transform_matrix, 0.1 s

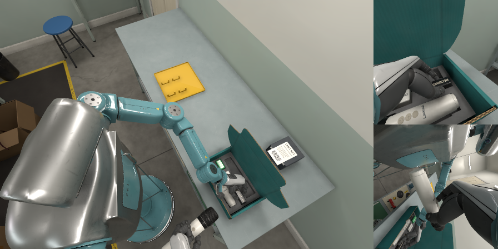R 343 -210 303, 42 38 -82, -42 89 20, 19, tips 16 23 124, 15 69 125, 7 45 62. L 579 -120 44, 16 -56 -81, -96 -27 -1, 10, tips 16 -29 124, 16 -64 126, 7 -43 69. Base. Camera 350 -195 939, 7 47 -88, 98 -20 -3
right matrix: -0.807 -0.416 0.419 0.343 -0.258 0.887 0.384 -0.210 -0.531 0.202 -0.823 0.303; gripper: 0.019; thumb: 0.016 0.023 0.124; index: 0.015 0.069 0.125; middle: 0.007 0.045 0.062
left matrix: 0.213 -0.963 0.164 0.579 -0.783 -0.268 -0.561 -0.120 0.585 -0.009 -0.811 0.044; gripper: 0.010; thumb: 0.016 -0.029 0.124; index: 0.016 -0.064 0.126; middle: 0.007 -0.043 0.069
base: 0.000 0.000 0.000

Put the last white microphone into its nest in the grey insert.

right matrix: -0.807 -0.416 0.419 0.343 -0.258 0.886 0.385 -0.210 -0.531 0.203 -0.822 0.303; gripper: 0.004; thumb: 0.016 0.043 0.119; index: 0.018 0.051 0.119
left matrix: 0.212 -0.963 0.166 0.579 -0.783 -0.269 -0.560 -0.121 0.584 -0.011 -0.812 0.043; gripper: 0.000; thumb: 0.015 -0.031 0.124; index: 0.016 -0.060 0.125; middle: 0.007 -0.043 0.070
